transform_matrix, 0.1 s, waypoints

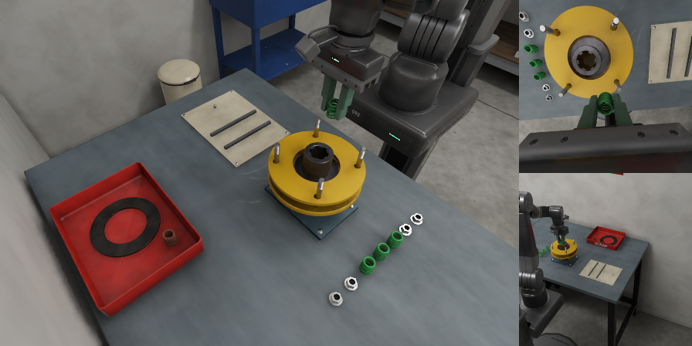R 435 28 204, 0 -1 -100, -1 -100 1, 23. Base. Camera 843 299 581, -41 -49 -77, -76 65 -1
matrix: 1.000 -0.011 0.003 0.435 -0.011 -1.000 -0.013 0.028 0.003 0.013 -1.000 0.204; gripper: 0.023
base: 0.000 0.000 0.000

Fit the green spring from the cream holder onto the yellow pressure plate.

matrix: 1.000 -0.012 -0.005 0.438 -0.012 -1.000 -0.004 0.103 -0.005 0.005 -1.000 0.202; gripper: 0.017
